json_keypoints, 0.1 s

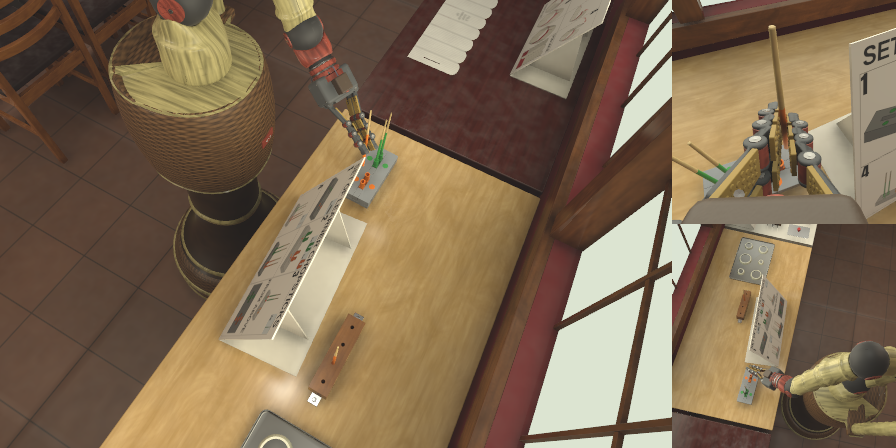R 478 -35 207, 72 -34 -61, -42 -91 2, 5. Base. Camera 607 -677 1021, -12 46 -88, 92 38 7
{"arm": {"points": [391.6, 6.7, 279.8, 482.7, -23.3, 206.7, 472.3, -45.7, 207.1]}, "base": [0.0, 0.0, 0.000]}

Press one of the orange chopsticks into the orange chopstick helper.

{"arm": {"points": [381.6, 7.1, 232.2, 474.3, -15.1, 158.6, 467.7, -34.0, 158.8]}}
